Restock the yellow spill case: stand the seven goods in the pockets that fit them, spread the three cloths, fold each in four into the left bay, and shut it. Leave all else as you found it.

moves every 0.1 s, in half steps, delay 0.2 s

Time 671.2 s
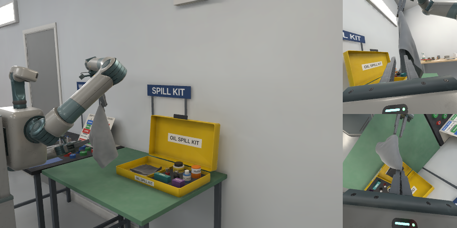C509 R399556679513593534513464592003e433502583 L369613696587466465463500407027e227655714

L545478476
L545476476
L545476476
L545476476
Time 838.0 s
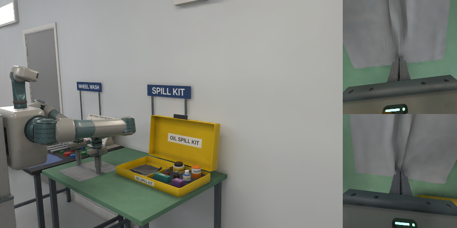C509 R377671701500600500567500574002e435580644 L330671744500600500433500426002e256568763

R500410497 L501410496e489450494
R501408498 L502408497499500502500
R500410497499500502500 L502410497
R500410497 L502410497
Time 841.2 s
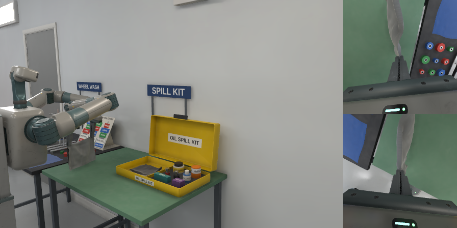C509 R324627715485598508588517456002e407547665 L350627767485598508412483543002e276546760

R453508517502534507500 L523506492504536505500
R472516504505528506500 L528516486502528507500
R502530487507518508500 L536532474504518508500
R524542471507510510500 L543544465507508508500
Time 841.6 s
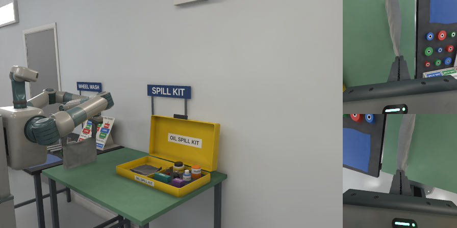C509 R315628719484598513577520439002e399547669 L354628767484598513424479561002e280547759

R542552459507504510500e563530472 L548552458508504509500e581520485
R548556456507500510500 L548554456508500509500
R547556453507500508500 L548554456508500509500
R547554453505500506500 L547554453508500506500
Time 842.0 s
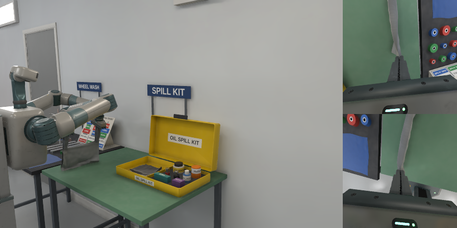C509 R319635715480596518571527435002e404549667 L361635762480596517428474565002e290549758

R548554451504500505500 L550554452506500505500
R551554451504500505500 L551552451505500504500
R552554449 L553554452505500504500
R551552451502500504500 L553552452e578538468
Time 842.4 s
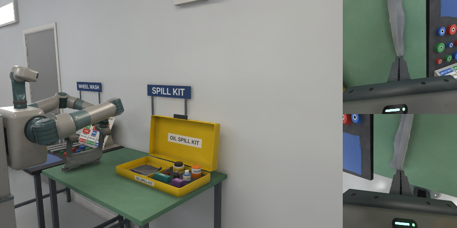C509 R326645708476595521571532437002e415555661 L368644755476595521429468563002e303554754

R551552451503500502500e559540454 L551552451503502502500e575536466
R551552451503500502500e557542450 L551552451503502502500e577538463
R551552451505500504500e556542447 L551552451505502504500
R551552451e556548444 L552552454505500504500
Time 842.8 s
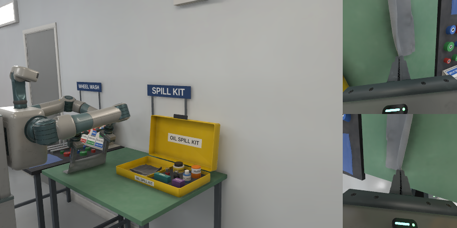C509 R335653700474594523570534437002e425562654 L377653747474594523430466563002e315559749

R549550454502500504500e550542445 L548548456
R544546458 L542544459
R540540462 L537540463
R535538466 L535536466
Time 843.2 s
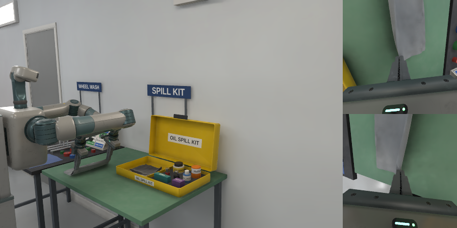C509 R344662693472593524569537438002e434569646 L386662739472593525431463562002e326566742

R534536468 L534536468
R533536469e526528462 L533534469
R527528473e521516468 L527528473
R519522477 L521520478
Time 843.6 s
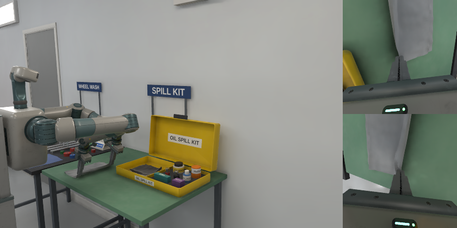C509 R350669687472593524569537438002e439575638 L392668734472593525431463562002e333572737

R511512486 L512512487
hold
hold
hold
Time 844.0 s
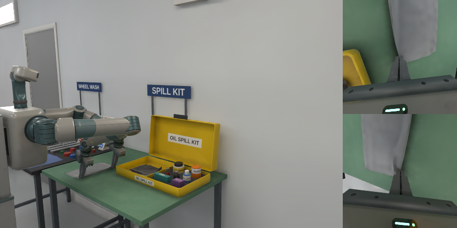C509 R353672684472593525569537438003e442577634 L395672731472593525431463562002e338575733

hold
hold
hold
L496496502
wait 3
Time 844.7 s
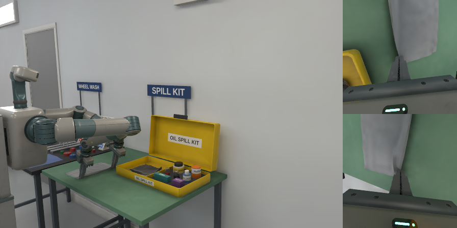C509 R353672684472593525569537438003e442577633 L395672731473593525431463562002e338576733

L498498499500500503500
hold
hold
R498500499500500500516 L497498500500500500516
hold
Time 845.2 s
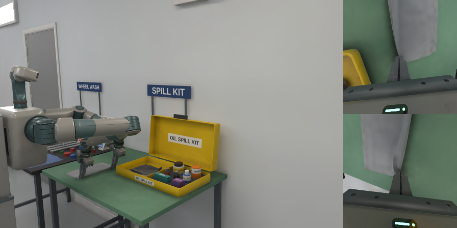C509 R353672684472593525569537438003e442577633 L395672731472593525431462562002e338576733

hold
R497500500
hold
hold
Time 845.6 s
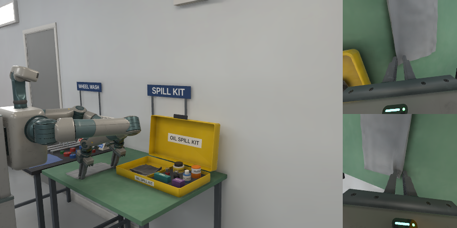C509 R353672684472593524569537438019e443577633 L395672731472593525431462562018e338576733

R500492497 L500492497
R502484497501500498500 L502482494500500497500
R509466492500500497500 L507464490498500496500
R512450487496498495503 L508450486496498495503
R515444486496492492500e502430497 L499446487493490492500e485468514
R514450491497484490506e495424504 L487450491489482487503e469464529
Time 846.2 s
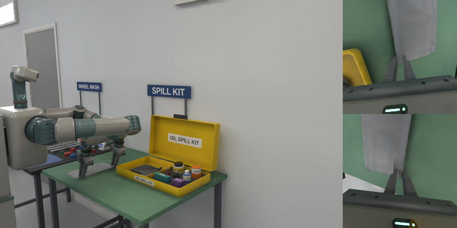C509 R354670683472593525569537438019e443576633 L396670730473593525431463562018e338574733

R514462498498474489500 L470462500487474483500e446476547
R510472503499468487510 L458472506485468479504e426486560
R510480507499464487500 L450480508485462479500e414490563
R510484507501462486504 L447484511484460478504
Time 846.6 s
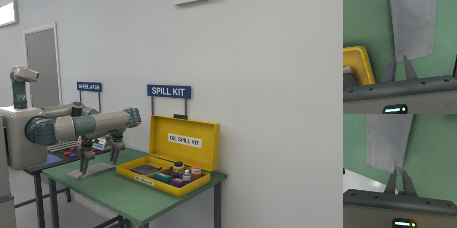C509 R357662682475594521575533443023e443564633 L395662729477595518424470558024e333568737

R511484508501462486500 L447482511484460478500
R512484507501462486504 L447482511484460478504
R511484508501462486500 L448482509484460478500
R512482507501462486504 L448482509484460478504
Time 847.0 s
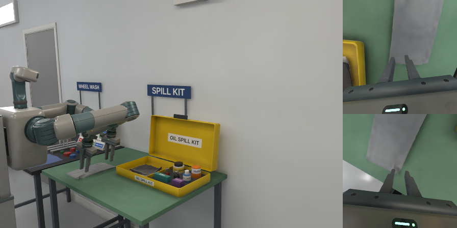C509 R359659683479596517588526460033e440556636 L387659731486599506410485542032e318566748

R512482507501462486500e482466514 L448484509483460480500
R512484507501462486503e482466514 L447484511483460480504
R512486511502462487500e482472514 L450484510484460481500
R511488513501462488500e486480512 L451488509484460481500
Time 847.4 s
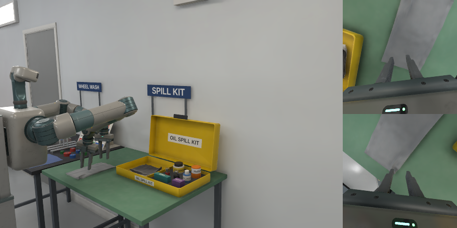C509 R361657685483598513596519480041e437551638 L379657733499600495402500521040e300567757

R511494518503460490500e490488510 L452492504483460485500
R512498524506460492500e490496510 L454498501484460488500
R513506529508460493500 L458504496483462493500
R514510535508460496503 L459508492484460495500
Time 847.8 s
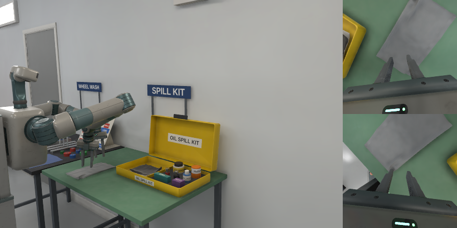C509 R363655687487599510599512502044e434546640 L371655735511599487401511497044e282568762

R513514539510460497500 L460512490483460500500
R514516542511458498500 L459516488483460500500
R512516544513458499500 L461518489482460501500
R512518544513458499500 L462518487483460500500e447514501
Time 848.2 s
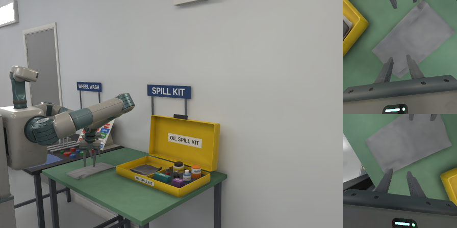C509 R365656693488599511596509525047e433548642 L364656735519597482404513474044e270571763

R512518544511458498500 L461516489482460501500
R512518544511458498500 L461516486483460500500
R512516544511460498500e498524509 L462516487483460500500
R512516541510462500500 L464516488483462500500
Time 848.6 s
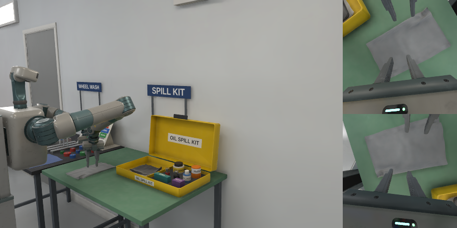C509 R367659700485598514587506548047e434552642 L357659733523594477413509451044e261574764

R511514536510466500500 L467514491484466501500
R509512529510470500500 L474510491487472501500
R506508519507478500500 L480508493490480500500
R505504514506486499500 L488504493493486500500
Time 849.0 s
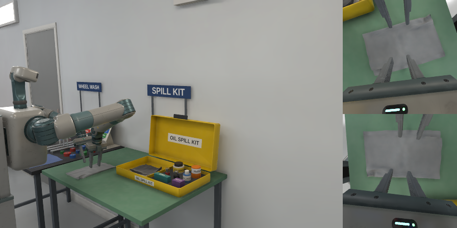C509 R369662708482597516574503567047e434556643 L351662732529592473426504433044e251576763

hold
hold
hold
hold
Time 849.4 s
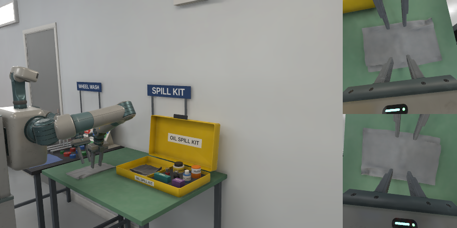C509 R370664711481597517567500574047e434558644 L349663731531591472433500426044e247578762

hold
hold
L501498496
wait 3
R502504497 L500504497
R504514495 L497512498
R508528493 L496526499
R510538493 L494536498
